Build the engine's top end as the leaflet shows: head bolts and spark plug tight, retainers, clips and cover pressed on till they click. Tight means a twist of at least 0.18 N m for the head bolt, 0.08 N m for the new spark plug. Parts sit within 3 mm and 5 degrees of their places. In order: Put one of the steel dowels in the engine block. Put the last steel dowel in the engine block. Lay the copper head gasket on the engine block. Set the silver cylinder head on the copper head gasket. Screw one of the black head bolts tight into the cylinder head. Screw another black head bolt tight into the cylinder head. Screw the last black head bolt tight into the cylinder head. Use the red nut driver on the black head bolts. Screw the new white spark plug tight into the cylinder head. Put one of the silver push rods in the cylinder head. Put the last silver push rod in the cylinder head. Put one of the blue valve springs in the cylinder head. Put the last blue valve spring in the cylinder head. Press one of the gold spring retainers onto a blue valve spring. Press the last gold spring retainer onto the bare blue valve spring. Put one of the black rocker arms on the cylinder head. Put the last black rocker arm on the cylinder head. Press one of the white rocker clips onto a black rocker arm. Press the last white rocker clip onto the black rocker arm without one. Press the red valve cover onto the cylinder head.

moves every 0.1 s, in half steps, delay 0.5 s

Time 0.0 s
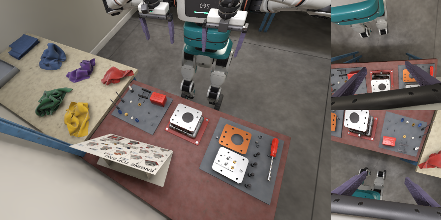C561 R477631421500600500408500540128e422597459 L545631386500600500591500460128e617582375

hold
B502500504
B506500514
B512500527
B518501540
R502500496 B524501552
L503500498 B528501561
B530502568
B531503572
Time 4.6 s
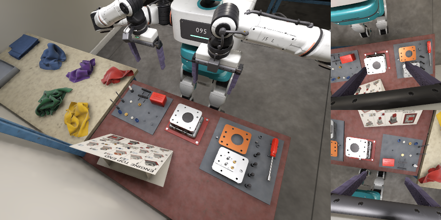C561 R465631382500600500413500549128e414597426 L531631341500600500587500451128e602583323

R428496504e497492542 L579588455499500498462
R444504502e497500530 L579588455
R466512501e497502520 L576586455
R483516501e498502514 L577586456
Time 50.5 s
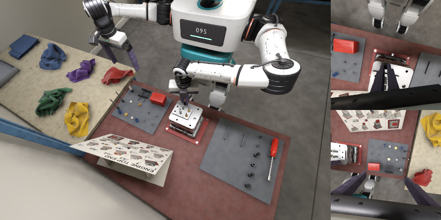C561 R435631384500600500413500549128e410595448 L503679352500600500597500475009e569597320

L498500501500618500500e497508500
L498500501500618500500
L498500501500618500500
L498500501500618500500e502506499
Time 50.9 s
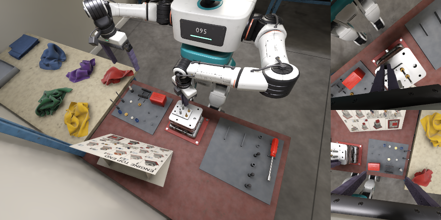C561 R435631384500600500413500549128e410595448 L503679352500600500531500405009e570601319

L498500501500618500500
L500500503500618500500
L500500503500618500500e503508498
L500500503502618499500
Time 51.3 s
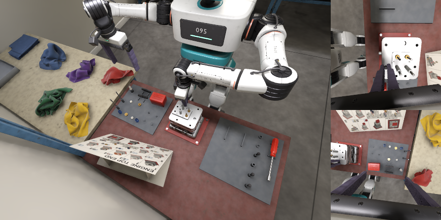C561 R435631384500600500413500549128e410595448 L503679352500600500455500411009e570602319

L500500503502616499500
L500500503500616500500e502506499
L500500503500612500500
L501500502502586499500
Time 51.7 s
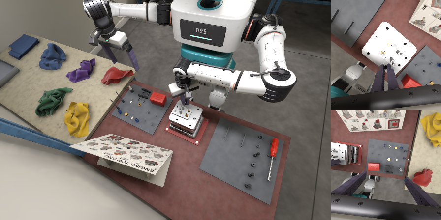C561 R435631384500600500413500549128e410595448 L503679351500600499400500491009e570605319

L501500502502554499515
L501500502500524500506
hold
hold
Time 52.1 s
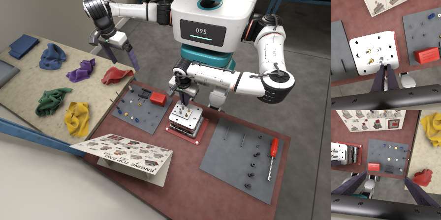C561 R435631384500600500413500549128e410595447 L503679351500600499429500571009e570606319

L501500502502500499500
hold
L500500500500492500500
L500500500500450500500e504488499
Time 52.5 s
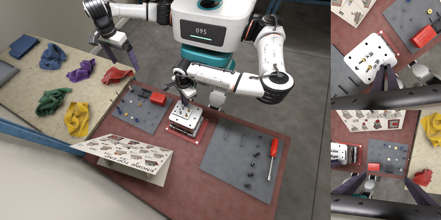C561 R435631384500600500413500549128e410595447 L503679351500600499449501586009e570607318

L500498500500406500500
L500494500500386500500
L500492500500382500500
L500494500500382500500e501486502
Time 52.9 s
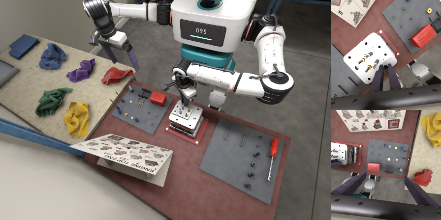C561 R435631384500600500413500549128e410595447 L503679352500600500447500585015e570607318

L500496500500382500500
L500498500500382500500
L500500500500382500500e497490502
L500502500500382500500
